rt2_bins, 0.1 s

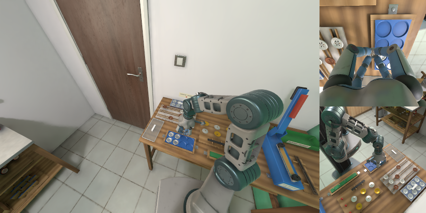R 465 68 64, 1 0 -100, -53 85 0, 19, tips 0 -19 157, 19 0 157, 0 19 157, -19 0 158. Base. Camera 21 175 717, 71 11 -70, 15 -99 0

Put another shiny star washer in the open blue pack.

0 122 127 122 128 128 128 249 128 128 128 128 128 128 128 128 128 128 128 128 128 128 128
